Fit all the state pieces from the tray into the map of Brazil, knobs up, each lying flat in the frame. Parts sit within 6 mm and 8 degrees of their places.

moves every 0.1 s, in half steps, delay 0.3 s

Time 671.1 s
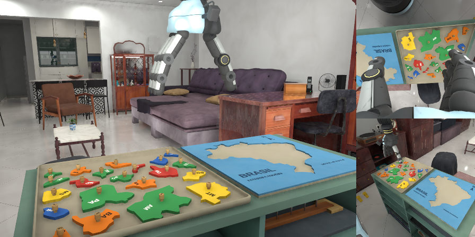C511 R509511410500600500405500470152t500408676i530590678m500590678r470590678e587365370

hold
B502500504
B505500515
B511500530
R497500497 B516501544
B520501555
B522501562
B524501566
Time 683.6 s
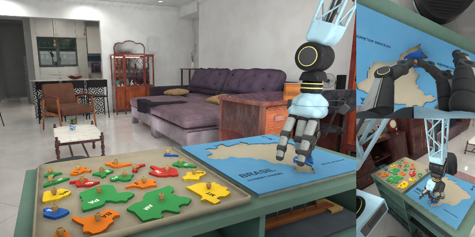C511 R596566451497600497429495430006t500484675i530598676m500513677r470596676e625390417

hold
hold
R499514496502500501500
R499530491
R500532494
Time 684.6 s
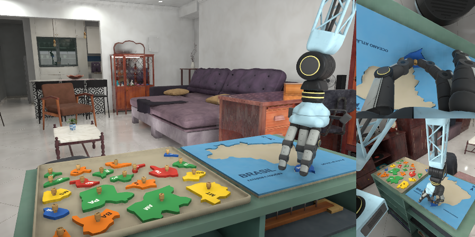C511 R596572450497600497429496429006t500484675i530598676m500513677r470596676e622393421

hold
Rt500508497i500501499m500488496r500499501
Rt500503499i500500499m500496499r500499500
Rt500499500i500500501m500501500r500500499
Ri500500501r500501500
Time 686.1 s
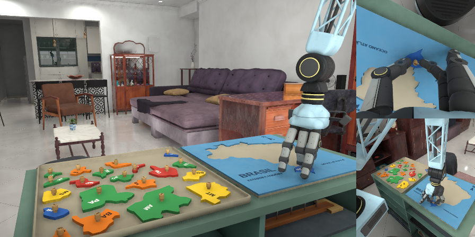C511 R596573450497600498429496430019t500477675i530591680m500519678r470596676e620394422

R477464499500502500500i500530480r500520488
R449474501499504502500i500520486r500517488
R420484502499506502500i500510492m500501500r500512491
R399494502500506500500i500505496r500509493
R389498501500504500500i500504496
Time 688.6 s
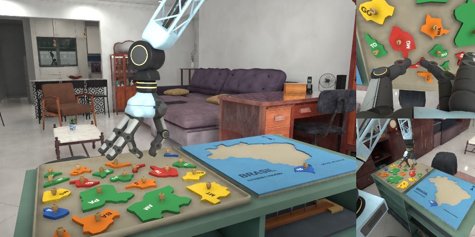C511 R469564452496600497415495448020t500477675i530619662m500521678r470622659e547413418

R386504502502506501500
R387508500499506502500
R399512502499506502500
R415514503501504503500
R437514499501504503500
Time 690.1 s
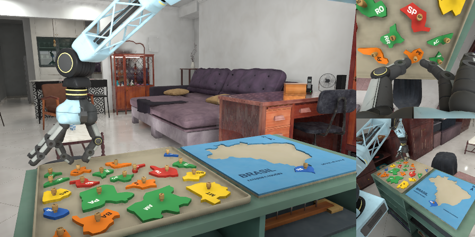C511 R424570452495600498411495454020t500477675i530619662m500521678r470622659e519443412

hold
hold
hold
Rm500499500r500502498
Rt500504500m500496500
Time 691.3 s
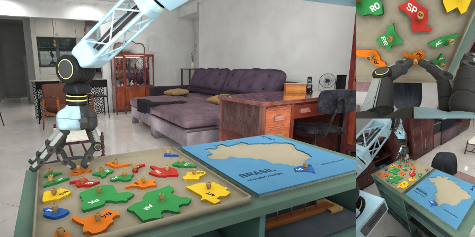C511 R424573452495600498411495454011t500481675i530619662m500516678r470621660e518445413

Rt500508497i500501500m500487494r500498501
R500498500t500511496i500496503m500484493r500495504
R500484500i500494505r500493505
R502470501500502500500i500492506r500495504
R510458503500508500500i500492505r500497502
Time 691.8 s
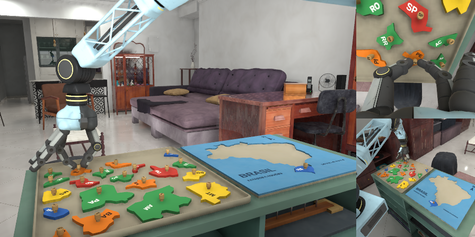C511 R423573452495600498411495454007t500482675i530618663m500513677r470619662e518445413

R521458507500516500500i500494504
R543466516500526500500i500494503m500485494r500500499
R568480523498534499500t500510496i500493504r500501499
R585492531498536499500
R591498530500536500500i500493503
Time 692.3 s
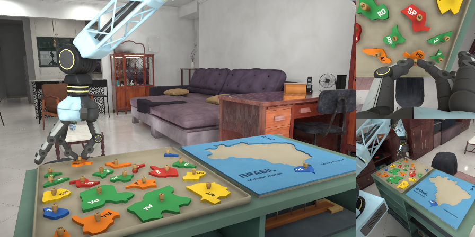C511 R426564453494600499408494462006t500483675i530608670m500513677r470607671e522435412

R597500532501538498500
R595498532498538499500i500496502
R596500534498536499500i500496502
R597500532498536499500
R595498532501538498500
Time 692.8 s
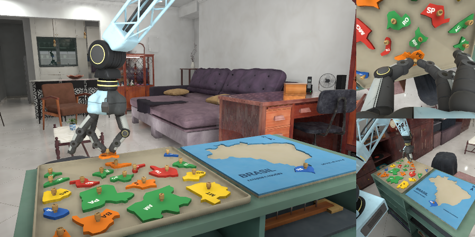C511 R450563461494600501400494496006t500483675i530598675m500513677r470603673e534421414

R595498532501538498500
R594500534499536497500
R594500534498536499500
R595500532500536500500
R595500532501538498500
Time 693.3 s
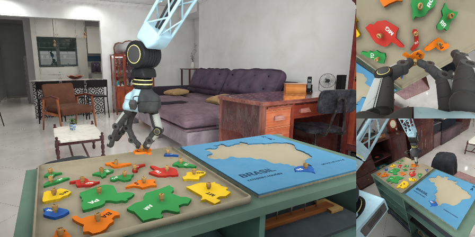C511 R476562470495600502405494530006t500483675i530595676m500513677r470603673e544412416

R595500532499538497500
R594500534498536499500
R596498534500536500500
R597500532501538498500
R593500531501538498500
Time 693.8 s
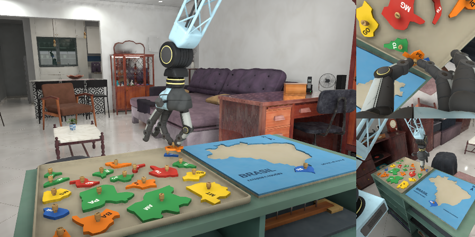C511 R498563478496600503419495558006t500483675i530595676m500513677r470603673e552407417

R594500534500536500500
R596498534500536500500
R595500532500536500500
R593500531500538500500
R595500532501538498500
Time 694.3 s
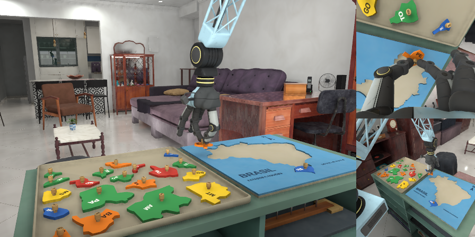C511 R524562487497600504444495583006t500483675i530595676m500513677r470603673e562404420

R594500534501536498500
R594500534500536500500
R597500532500538500500
R595500532500538500500
R593500531500536500500
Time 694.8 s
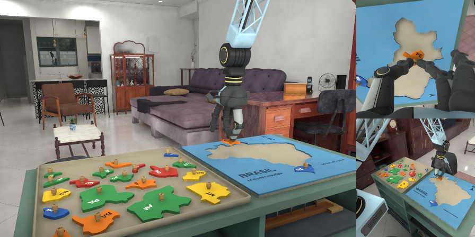C511 R552562497499600505479495598006t500483675i530595676m500513677r470603673e573403424

R594500534500536500500
R596500534500538500500
R594500534501538498500
R595502532501536498500
R593506531500536500500
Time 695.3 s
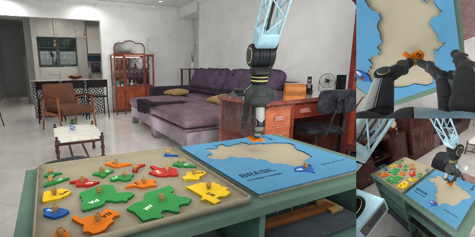C511 R576563504500600505510495599006t500483675i530595676m500513677r470603673e580404427

R585512531500536500500
R572514525500534500500
R551512518503528499500m500486495
R534510511503522499500
R515506507
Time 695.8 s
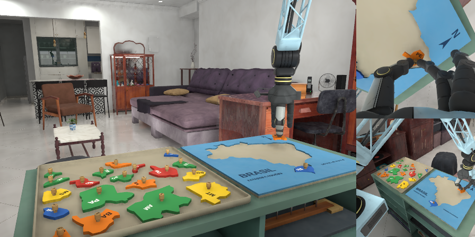C511 R601564513502600504544496590006t500483675i530595676m500513677r470603673e589409433

R504502501500504500500
hold
hold
hold
hold
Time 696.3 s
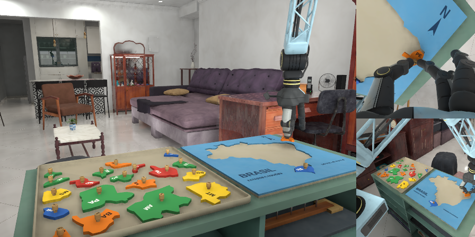C511 R609566516503600504558495581006t500483675i530595676m500513678r470603673e590412436

R502514501503504499500
R502526501505508497500
R502530501
R502522501
R502512501
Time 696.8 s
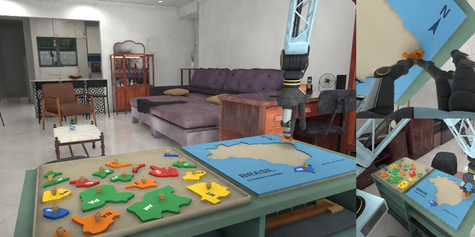C511 R609568516503600505560494580006t500484675i530595676m500513678r470603673e589413437

R502506501500498500500
R502504501500496500500
R504504501500496500500
R504504501
R502502501500498500500
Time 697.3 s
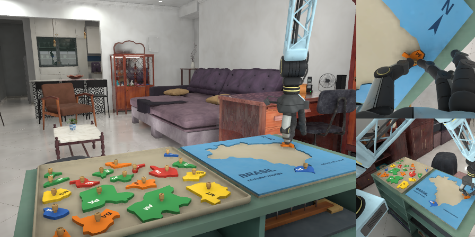C511 R609572516504600506560493579006t500484675i530595676m500513678r470603673e589415438

hold
hold
Rt500508497m500489496r500504498
Rt500503499m500496499r500501499
Rt500499500m500501500r500500499
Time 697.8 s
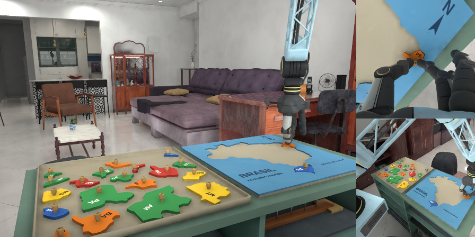C511 R610573516504600506558493581006t500484675i530595676m500513678r470603673e590415438

Rr500499501
Rt500499500r500496503
R500502500t500499500m500501500r500498502
Rt500496500i500504498m500503500r500502499
Rt500494500i500512494m500507500r500510493
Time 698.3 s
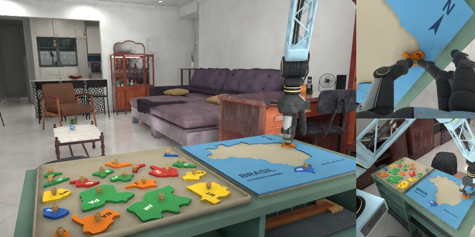C511 R610573516504600506558493581009t500482675i530595676m500515678r470604673e590415438

Rt500494500i500519489r500516489
Ri500519488m500503500r500512492
R500498500t500496501i500516489r500516488
R500484500i500512491r500510492
R499470497t500499501i500508494r500507494
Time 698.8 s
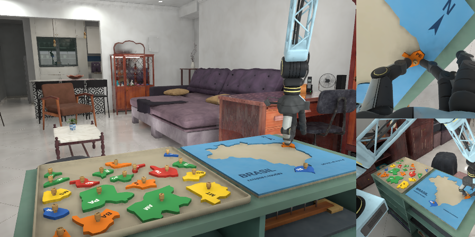C511 R610573516504600506558493581021t500476675i530611667m500521678r470613667e590416438

R494462492t500502500r500504496
R484464484i500502498
R462474467r500503497
R441484448i500502498r500505496
R426494435i500503497
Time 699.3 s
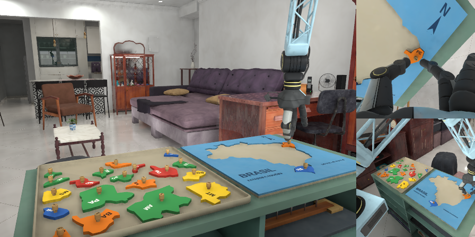C511 R609567515504600507558492581022t500475676i530623658m500521678r470621660e590412436

R420498429
R418500426498498499500r500501499
R418500426
R418500426
R418500426
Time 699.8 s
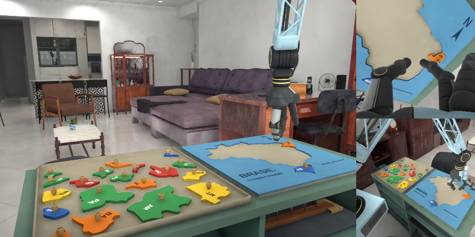C511 R589564498504600507558492581021t500476676i530622659m500521678r470625656e577402425

R416500426
R416500426499498502500
R418500426
R418500426
R418500426
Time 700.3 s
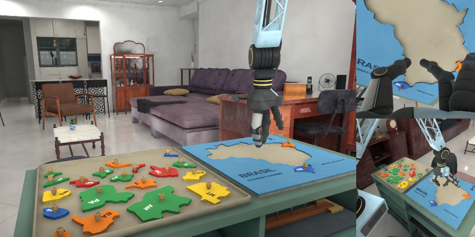C511 R567564478504600507557492582021t500476676i530622659m500521678r470625657e564396413

R419500424498498499500
R418500426
R416500428
R416500426
R418498426
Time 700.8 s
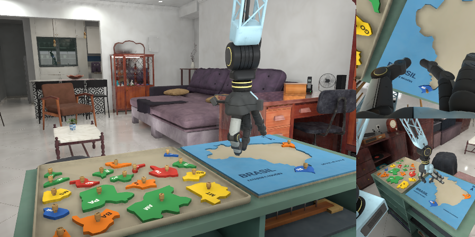C511 R547564460504600506557493582021t500476676i530622659m500521678r470625657e553393402

R418498426497498501500
R419500424
R418502426
R418500426
R418500426
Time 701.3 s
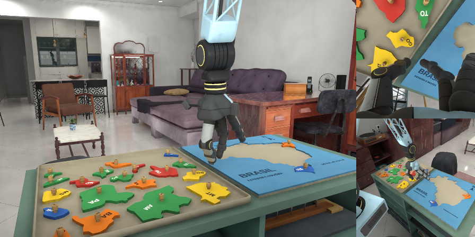C511 R525564440503600506556493583021t500476676i530622659m500521678r470625657e540392387

R418500426
R418500426
R416500426
R418500426499498502500
R418500426
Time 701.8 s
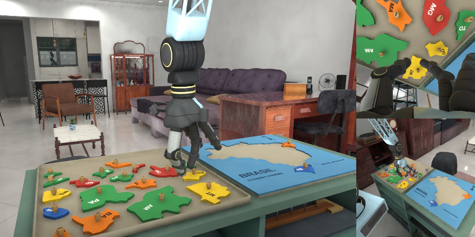C511 R500564418503600506556493583021t500476676i530622659m500521678r470625657e526393365

R418498426498498499500
R418500426
R418504426
R420508429499498502500
R427510433
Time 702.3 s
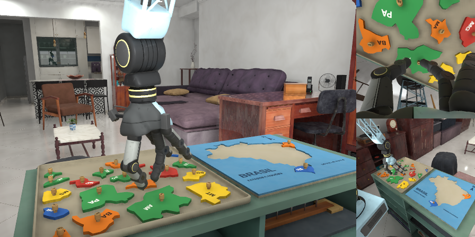C511 R480564400504600505555494583021t500476676i530622659m500521678r470625657e519396351

R438514443
R454514459
R472510475
R487504490
hold
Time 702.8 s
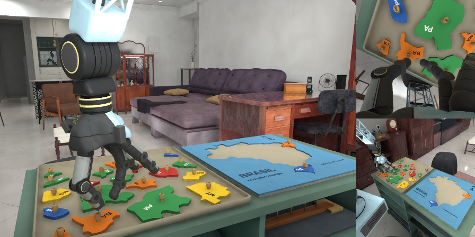C511 R461566383503600505554494584021t500476676i530622659m500521678r470625657e512403337

hold
hold
R499512502
R497524503
R497528503
R499522502
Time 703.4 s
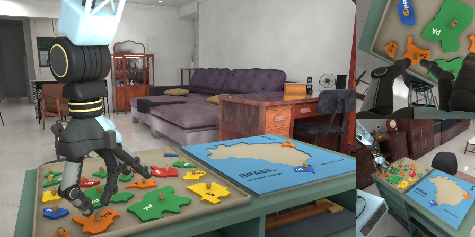C511 R458567381503600505554494584021t500476676i530622659m500521678r470625657e510405334

R502510501
hold
hold
Rt500502500i500503497m500498500
Rt500505500m500495500
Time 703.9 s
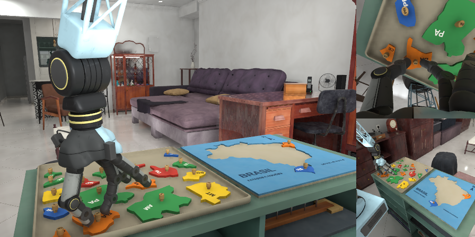C511 R458573381503600505554494584021t500476676i530622659m500521678r470625657e507408336

Rt500505500m500495500
Rt500505500i500503497m500495500
Rt500505500m500495500
Rt500502499i500503497m500497499r500499501
Rt500506498i500501499m500491496r500496503
Rt500509496i500497502m500485493r500493506
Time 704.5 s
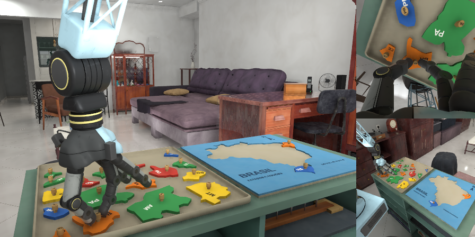C511 R458573381503600505554495584009t500482676i530621660m500515679r470625657e507408336

R500498500t500511496i500494505m500483493r500493506
R500484500i500493505r500492506
R502468501i500495504r500492506
R508458507500492500500i500496503r500492506
R517456514500484500500t500510496i500494504r500492505
R537466530500474500500i500497502r500492505
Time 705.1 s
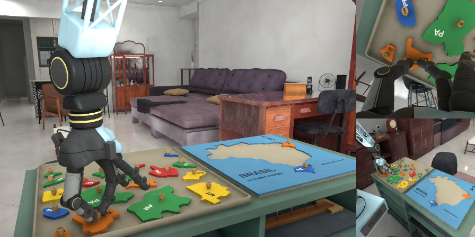C511 R458571381503600505554495584006t500483675i530612667m500513677r470616664e509406335

R555476544500466500500r500492505
R570488557498462499500i500499501r500492504
R577496564498460499500
R580500567500462500500i500499500r500496502
R580498567500462500500i500500499r500495502
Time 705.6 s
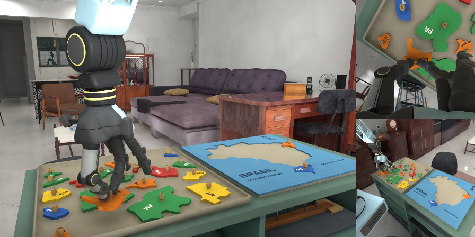C511 R465562387501600506538494592006t500484675i530607671m500513677r470605671e516398341

R580498565501462498500
R578500566501462498500
R578500564500462500500
R580500565500462500500
R578498564500462500500
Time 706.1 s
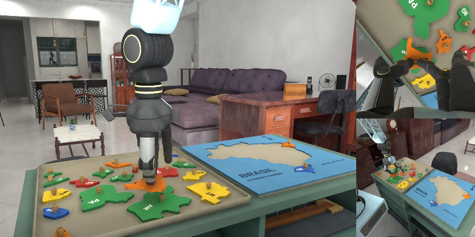C511 R486562405500600505502495600006t500484675i530602674m500513677r470596676e527391361

R577500564498464499500e553492567
R577500564498464499500e547494557
R578500564500462500500e543496549
R578500564500462500500e543496545
R578500566501462498500e541498542
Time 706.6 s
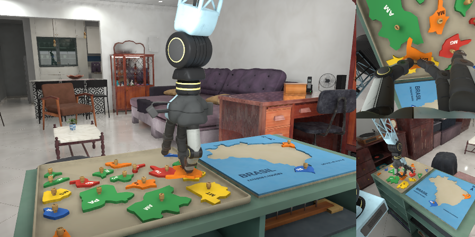C511 R507562422498600505467495594006t500484675i530602674m500513677r470595676e541388381

R578500566501462498500e541500542
R577498564500462500500e545500543
R575500561500462500500e555502546
R575500563502462501500e564504551
R577500564502462501500e570504551
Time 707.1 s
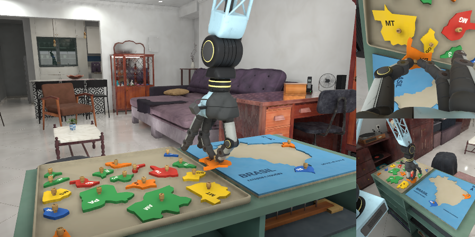C511 R528562439497600504436495577006t500484675i530602674m500513677r470595676e553387394

R578498564500462500500
R580500565500462500500
R580500567500462500500
R578500564500462500500
R578500564500462500500
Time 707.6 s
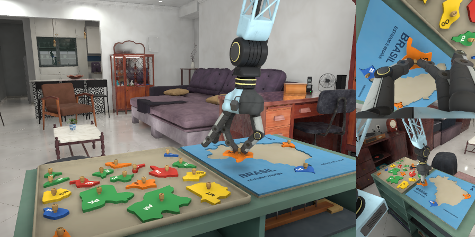C511 R551562458495600502411495546006t500484675i530602674m500513677r470595676e575389410

R580500567502462501500
R580500567502462501500
R578500564500462500500
R578500566500462500500
R578502566501462498500
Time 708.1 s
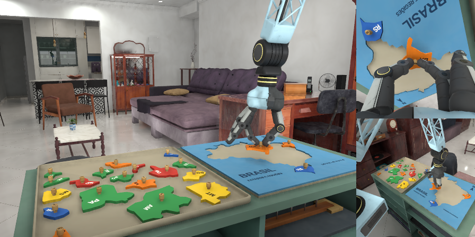C511 R572562475494600500401494511006t500484675i530601674m500513677r470595676e596393421

R578506564503462499500e561530527
R572510558502462501500e559532527
R566514552500464500500
R548514540500470500500
R531512528502476501500
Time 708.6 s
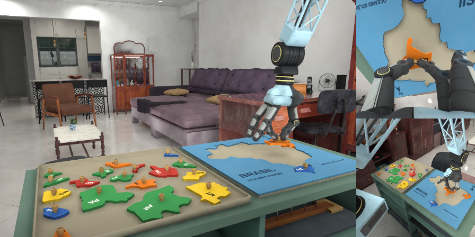C511 R591563491495600499402495479006t500484675i530601674m500513677r470595676e611399427

R517506514502484501500
hold
hold
hold
R500516500501500498500
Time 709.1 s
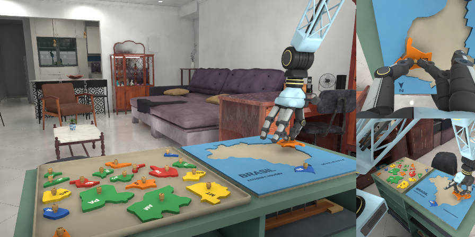C511 R603566501494600497411494454006t500484675i530601674m500513677r470595676e622406432

R500532500
R498534499
R500522500
R500512500
R502508501
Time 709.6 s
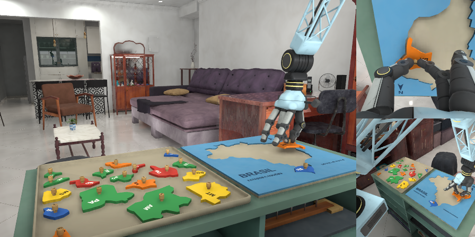C511 R603570501495600497411495454006t500484675i530601674m500513677r470595676e621409435

R503504503
R505502506
hold
hold
hold
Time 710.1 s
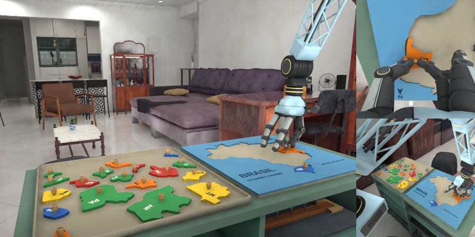C511 R603573501495600498411495454006t500484675i530601674m500513677r470595676e622411436

Rt500505498i500503498m500492497
Rt500501500i500501500m500499500
Rt500499500m500501500
hold
Rt500499500m500500499
Rt500498500m500501500r500502499
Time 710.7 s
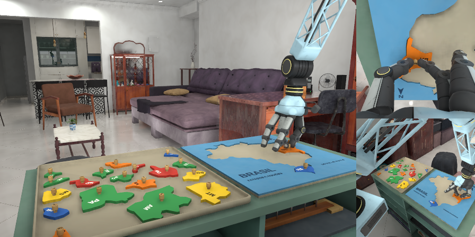C511 R603573502495600498411495454008t500483676i530601675m500514678r470595676e622411436

Rt500494500i500505497m500506500r500507497
Rt500493500i500513491m500507500r500518490
Rt500493500i500515489m500505500r500520488
Rt500494500i500510493m500502500r500518488
R500492500i500511491r500513490
R500476500i500508493r500509493
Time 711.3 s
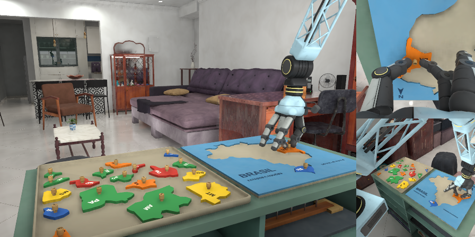C511 R603573502495600498411495454019t500478675i530609669m500520678r470606670e622411436

R497464497500504500500t500502500i500506495
R490462491500514500500
R474470477500524500500t500503500
R452480460500532500500i500504497
R434490444500536500500
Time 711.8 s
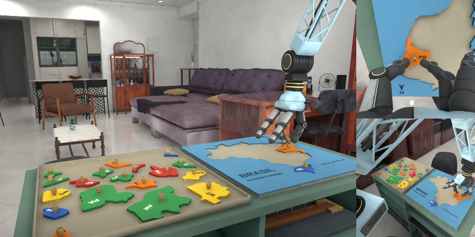C511 R603567501495600498409495458023t500475675i530621660m500521678r470624657e621406433

R422496434498538499500
R419498431498538499500r500500499
R419500431500536500500
R419500431500536500500r500501499
R417500430499538502500r500503497
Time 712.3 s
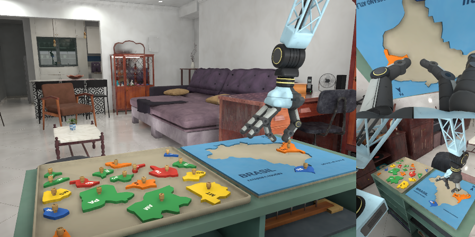C511 R585564486495600499401495490022t500476675i530625657m500521678r470624658e605397426

R416498432499538502500r500503497
R419500431498536499500r500505496
R419500431498536499500r500503497
R417500430500538500500e416488455
R419498431500538500500r500504496e415488450
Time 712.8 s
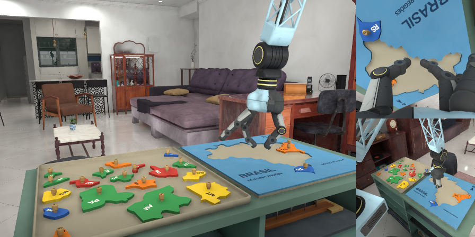C511 R565564470495600501403494522022t500476675i530625657m500521678r470620661e590392419

R417498430500536500500r500503497e419492450
R419500431498536499500e424494449
R422500434500536500500e432496449
R437500447500528500500r500503497e451496462
R467500471499514502500e478500483
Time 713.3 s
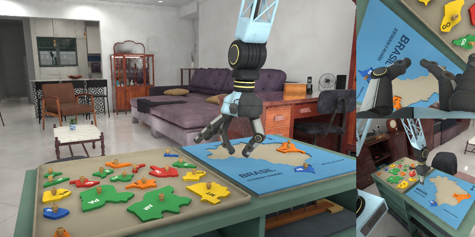C511 R543564451496600503416495554022t500476675i530625657m500521678r470620661e567389407

Rr500503497e499500497
Rr500503497
Rr500503497
R485500489500506500500r500503497e492500493
R451500462500522500500e470500476
